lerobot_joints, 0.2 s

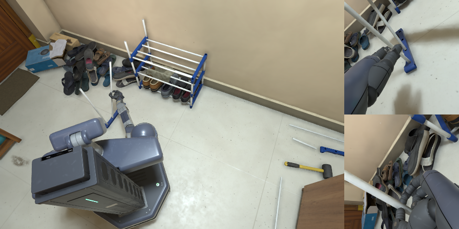R joints -30 36 36 37 -37 9 127, 729 -17 277, 72 69 6, 65 -63 -43, 1, tips 17 34 107, 19 54 108, 7 45 63, -10 43 56, -22 42 51. L joints -6 9 29 82 32 -73 -68, 469 224 154, 3 -3 -100, -77 64 -4, 29, tips 56 -104 74, 27 -143 97, 4 -153 102, -18 -145 97, -40 -123 85. Torso joints 18. Base. Camera -331 -271 1586, 47 -10 -88, -30 -95 -5
{"right_j1.pos": -30.2, "right_j2.pos": 36.4, "right_j3.pos": 35.6, "right_j4.pos": 37.4, "right_j5.pos": -36.5, "right_j6.pos": 8.6, "right_j7.pos": 127.2, "right_grip.pos": 1, "right_thumb_x.pos": 17.0, "right_thumb_y.pos": 33.7, "right_thumb_z.pos": 106.6, "right_index_x.pos": 19.0, "right_index_y.pos": 54.1, "right_index_z.pos": 108.1, "right_middle_x.pos": 6.7, "right_middle_y.pos": 44.6, "right_middle_z.pos": 63.1, "right_ring_x.pos": -9.9, "right_ring_y.pos": 43.3, "right_ring_z.pos": 55.6, "right_little_x.pos": -22.0, "right_little_y.pos": 41.9, "right_little_z.pos": 50.7, "left_j1.pos": -6.5, "left_j2.pos": 9.0, "left_j3.pos": 29.4, "left_j4.pos": 81.8, "left_j5.pos": 31.8, "left_j6.pos": -72.5, "left_j7.pos": -68.5, "left_grip.pos": 30, "left_thumb_x.pos": 55.6, "left_thumb_y.pos": -104.1, "left_thumb_z.pos": 74.2, "left_index_x.pos": 26.9, "left_index_y.pos": -143.2, "left_index_z.pos": 96.5, "left_middle_x.pos": 4.3, "left_middle_y.pos": -153.0, "left_middle_z.pos": 102.2, "left_ring_x.pos": -17.8, "left_ring_y.pos": -144.9, "left_ring_z.pos": 97.3, "left_little_x.pos": -40.0, "left_little_y.pos": -122.9, "left_little_z.pos": 85.4, "t1.pos": 18.5, "forward.pos": 0.0, "left.pos": 0.0, "turn_left.pos": 0.0}

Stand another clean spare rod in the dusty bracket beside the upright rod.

{"right_j1.pos": -41.3, "right_j2.pos": 36.7, "right_j3.pos": 51.9, "right_j4.pos": 41.0, "right_j5.pos": -37.9, "right_j6.pos": 13.0, "right_j7.pos": 114.5, "right_grip.pos": 0, "right_thumb_x.pos": 19.1, "right_thumb_y.pos": 49.3, "right_thumb_z.pos": 98.5, "right_index_x.pos": 23.9, "right_index_y.pos": 33.3, "right_index_z.pos": 89.3, "right_middle_x.pos": 6.7, "right_middle_y.pos": 44.7, "right_middle_z.pos": 63.0, "right_ring_x.pos": -10.0, "right_ring_y.pos": 43.6, "right_ring_z.pos": 55.5, "right_little_x.pos": -21.6, "right_little_y.pos": 41.9, "right_little_z.pos": 50.6, "left_j1.pos": -6.5, "left_j2.pos": 8.9, "left_j3.pos": 29.5, "left_j4.pos": 81.6, "left_j5.pos": 31.8, "left_j6.pos": -72.4, "left_j7.pos": -68.6, "left_grip.pos": 30, "left_thumb_x.pos": 55.5, "left_thumb_y.pos": -104.4, "left_thumb_z.pos": 74.3, "left_index_x.pos": 26.8, "left_index_y.pos": -142.9, "left_index_z.pos": 96.5, "left_middle_x.pos": 4.3, "left_middle_y.pos": -153.0, "left_middle_z.pos": 102.2, "left_ring_x.pos": -17.9, "left_ring_y.pos": -144.5, "left_ring_z.pos": 97.8, "left_little_x.pos": -40.0, "left_little_y.pos": -122.9, "left_little_z.pos": 85.4, "t1.pos": 19.2, "forward.pos": 0.0, "left.pos": 0.0, "turn_left.pos": 0.0}
